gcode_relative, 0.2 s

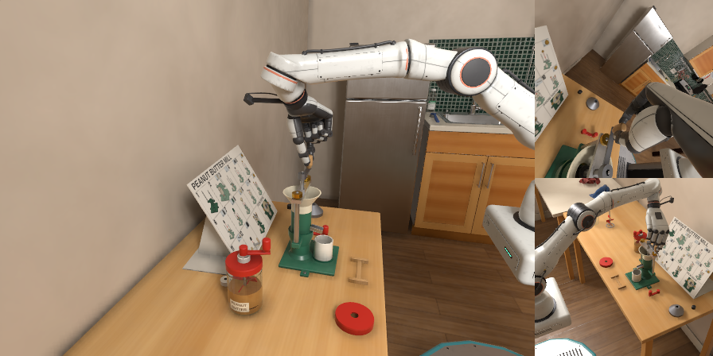R 703 7 292, -17 -6 -98, -17 -98 9, 6, tips 22 47 177, 23 84 178, 10 64 89, -14 61 80, -31 59 72. Base. Camera 545 945 568, 28 -90 -34, -96 -29 -1

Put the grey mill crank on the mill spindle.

G91 G1 X0.2 Y0.8 Z-1.5 A0.1 B0.1 C-0.5 S0.0
